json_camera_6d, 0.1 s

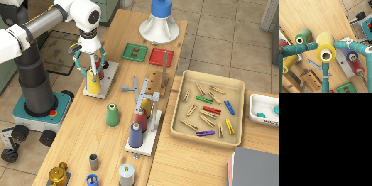R -181 -69 1379, -3 66 75, -28 -72 63, 39, tips 0 -25 198, 24 14 199, -22 13 199. Base. Camera 1214, 3 -66 -75
{"arm": {"position": [-0.181, -0.069, 1.379], "rotation": [-0.961, 0.190, -0.201, -0.275, -0.724, 0.633], "gripper": 0.039, "thumb": [0.000, -0.025, 0.198], "index": [0.024, 0.014, 0.199], "middle": [-0.022, 0.013, 0.199]}, "base": [0.000, 0.000, 0.000]}

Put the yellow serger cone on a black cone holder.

{"arm": {"position": [-0.177, -0.140, 1.406], "rotation": [-0.961, 0.189, -0.203, -0.276, -0.727, 0.629], "gripper": 0.024, "thumb": [0.000, -0.013, 0.195], "index": [0.008, 0.005, 0.194], "middle": [-0.006, 0.004, 0.194]}, "base": [0.000, 0.000, 0.000]}
